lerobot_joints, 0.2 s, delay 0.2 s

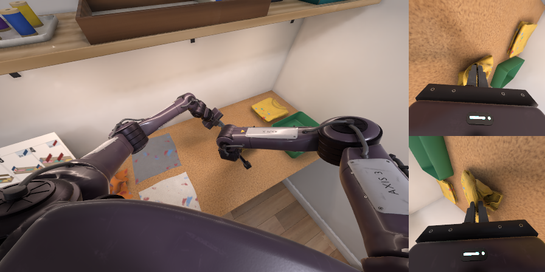R joints 82 6 -117 87 -77 -52 126, 545 -64 107, 68 -26 -68, -51 50 -70, 6. L joints 54 21 -56 53 -53 -5 -42, 663 53 93, 31 -59 -75, 54 -53 65, 2. Torso joints 790. Base. Camera 128 20 711, 57 15 -81, 26 -97 0
{"right_j1.pos": 81.9, "right_j2.pos": 6.3, "right_j3.pos": -116.6, "right_j4.pos": 87.1, "right_j5.pos": -76.7, "right_j6.pos": -52.4, "right_j7.pos": 126.4, "right_grip.pos": 6, "left_j1.pos": 53.5, "left_j2.pos": 21.5, "left_j3.pos": -55.7, "left_j4.pos": 52.8, "left_j5.pos": -52.7, "left_j6.pos": -4.8, "left_j7.pos": -42.0, "left_grip.pos": 2, "t1.pos": 789.7, "forward.pos": 0.0, "left.pos": 0.0, "turn_left.pos": 0.0}

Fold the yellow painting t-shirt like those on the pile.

{"right_j1.pos": 87.1, "right_j2.pos": 15.0, "right_j3.pos": -116.4, "right_j4.pos": 98.4, "right_j5.pos": -73.2, "right_j6.pos": -50.6, "right_j7.pos": 120.3, "right_grip.pos": 6, "left_j1.pos": 52.7, "left_j2.pos": 25.7, "left_j3.pos": -52.1, "left_j4.pos": 60.6, "left_j5.pos": -55.2, "left_j6.pos": -7.8, "left_j7.pos": -34.7, "left_grip.pos": 0, "t1.pos": 789.7, "forward.pos": 0.0, "left.pos": 0.0, "turn_left.pos": 0.0}
